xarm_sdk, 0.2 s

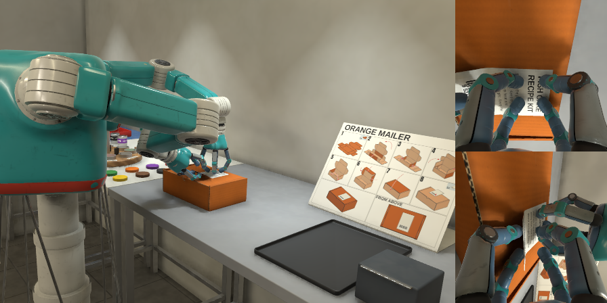R 404 172 105, 76 42 -50, 65 -46 60, 31, tips 0 -23 123, 21 0 123, 0 21 123, -21 0 120. L 472 210 90, 0 1 -100, 30 95 1, 30, tips 0 23 120, 21 0 120, 0 -21 120, -21 0 120. Base. Camera 131 -1082 448, 28 94 -21, 96 -28 4
right.set_servo_cartesian([404.4, 171.8, 105.2, 129.6, -38.6, 91.9])
right.set_gripper_position(208)
right.move_thumb(0.0, -23.0, 122.9)
right.move_index(21.0, 0.0, 123.2)
right.move_middle(0.0, 21.2, 123.5)
right.move_ring(-20.9, 0.0, 120.3)
left.set_servo_cartesian([471.8, 210.0, 89.9, 179.5, -0.2, 162.7])
left.set_gripper_position(202)
left.move_thumb(0.0, 22.6, 120.0)
left.move_index(21.4, 0.0, 120.2)
left.move_middle(0.0, -20.8, 119.8)
left.move_ring(-20.5, 0.0, 119.8)
base.move(0.0, 0.0, 0.0)

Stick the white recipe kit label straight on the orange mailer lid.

right.set_servo_cartesian([407.2, 169.8, 104.4, 129.6, -38.4, 91.7])
right.set_gripper_position(193)
right.move_thumb(0.0, -20.8, 123.0)
right.move_index(20.7, 0.0, 123.3)
right.move_middle(0.0, 20.5, 123.8)
right.move_ring(-28.9, 0.0, 124.3)
left.set_servo_cartesian([471.2, 210.9, 85.1, 179.7, -0.6, 162.7])
left.set_gripper_position(296)
left.move_thumb(0.0, 29.1, 122.6)
left.move_index(27.8, 0.0, 122.8)
left.move_middle(0.0, -28.1, 122.5)
left.move_ring(-28.0, 0.0, 122.5)
